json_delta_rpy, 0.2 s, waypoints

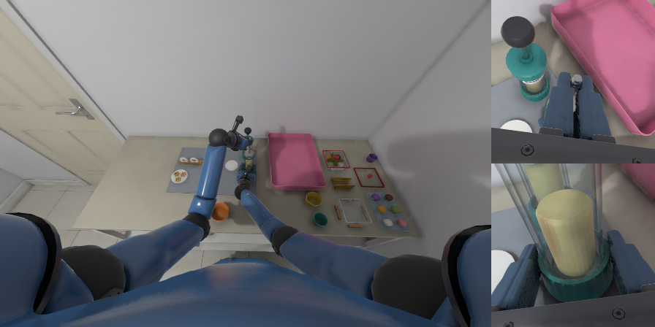R 657 -1 33, 93 -13 -35, -14 -99 1, 68. L 652 0 253, 58 -49 -65, -66 -76 -1, 9. Base. Camera 103 2 834, 58 2 -81, 3 -100 0

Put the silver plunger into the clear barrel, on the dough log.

{"right": {"position": {"x": 0.2, "y": -0.1, "z": -0.8}, "rotation": {"roll": 0.2, "pitch": 0.1, "yaw": 0.0}, "grip": 0.62}, "left": {"position": {"x": 0.2, "y": 0.0, "z": -24.3}, "rotation": {"roll": 0.0, "pitch": 0.1, "yaw": 0.0}, "grip": 0.00}, "base": {"forward": 0.1, "left": 0.0, "turn_left": 0.0}}
